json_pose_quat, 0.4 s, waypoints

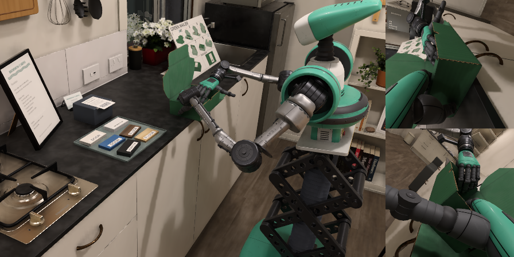R 549 -63 887, 12 39 -91, 3 92 40, 95, tips 122 1 32, 21 109 123, 8 113 125, -12 106 122, -36 114 95. L 571 149 924, 60 -12 -79, 2 99 -14, 9, tips 16 -49 123, 21 -73 125, 4 -73 125, -12 -72 121, -28 -74 109. Base. Camera -106 1498 1631, 37 -81 -46, -90 -44 6
{"right": {"position": [0.549, -0.063, 0.887], "rotation": [0.056, 0.030, 0.977, 0.202], "gripper": 0.095, "thumb": [0.122, 0.001, 0.032], "index": [0.021, 0.109, 0.123], "middle": [0.008, 0.113, 0.125], "ring": [-0.012, 0.106, 0.122], "little": [-0.036, 0.114, 0.095]}, "left": {"position": [0.571, 0.149, 0.924], "rotation": [0.315, -0.011, 0.946, -0.068], "gripper": 0.009, "thumb": [0.016, -0.049, 0.123], "index": [0.021, -0.073, 0.125], "middle": [0.004, -0.073, 0.125], "ring": [-0.012, -0.072, 0.121], "little": [-0.028, -0.074, 0.109]}, "base": [0.000, 0.000, 0.000]}

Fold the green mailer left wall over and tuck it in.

{"right": {"position": [0.549, -0.066, 0.873], "rotation": [0.053, 0.028, 0.981, 0.184], "gripper": 0.080, "thumb": [0.122, 0.001, 0.031], "index": [0.021, 0.097, 0.127], "middle": [0.008, 0.105, 0.126]}, "left": {"position": [0.576, 0.146, 0.924], "rotation": [0.394, -0.011, 0.918, -0.031], "gripper": 0.000, "thumb": [0.015, -0.055, 0.121], "index": [0.021, -0.072, 0.125], "middle": [0.004, -0.072, 0.125], "ring": [-0.012, -0.071, 0.121], "little": [-0.027, -0.073, 0.109]}}
